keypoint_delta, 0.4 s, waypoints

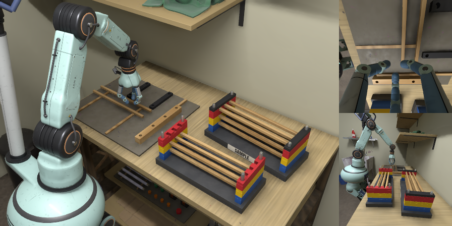R -202 914 1275, -2 100 0, 95 2 32, 27, tips 0 -21 147, 18 11 146, -19 11 146. Base. Camera 1033, -2 61 79, 100 4 0

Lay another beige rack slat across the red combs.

R418534606513502477495500521t500500500i500500500m500500500 B500500500
